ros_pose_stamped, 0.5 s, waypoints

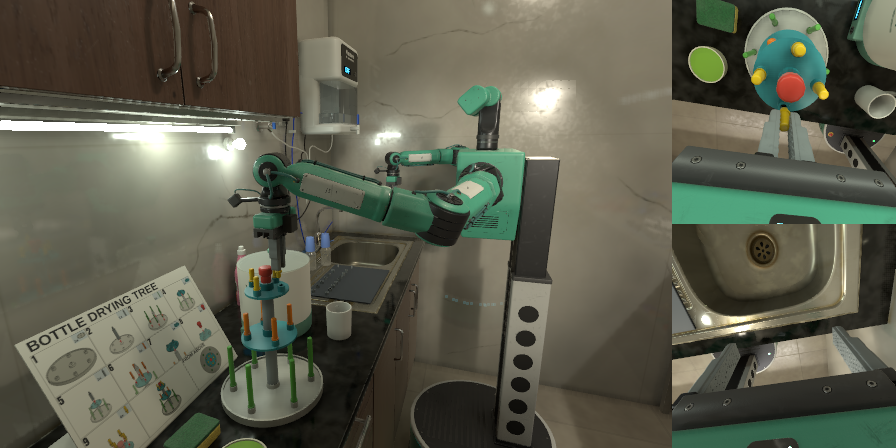R 476 -449 289, 0 0 -100, -1 -100 0, 110. L 503 749 337, 0 0 -100, 0 -100 0, 10. Base. Camera 120 1424 609, 33 -91 -23, -94 -34 -2
right_pose: {position: {x: 0.4764, y: -0.4491, z: 0.2890}, orientation: {x: -1.000, y: 0.006, z: 0.000, w: 0.002}}
right_gripper: {position: 0.1100}
left_pose: {position: {x: 0.5027, y: 0.7488, z: 0.3366}, orientation: {x: 1.000, y: 0.001, z: 0.001, w: 0.000}}
left_gripper: {position: 0.0105}
base: {forward: 0.0000, left: 0.0000, turn_left: 0.000}

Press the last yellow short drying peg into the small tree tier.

right_pose: {position: {x: 0.4765, y: -0.4491, z: 0.2890}, orientation: {x: -1.000, y: 0.006, z: 0.000, w: 0.003}}
left_pose: {position: {x: 0.4979, y: 0.7485, z: 0.3190}, orientation: {x: 1.000, y: 0.001, z: 0.001, w: 0.000}}
left_gripper: {position: 0.0000}
base: {forward: 0.0000, left: 0.0002, turn_left: 0.000}
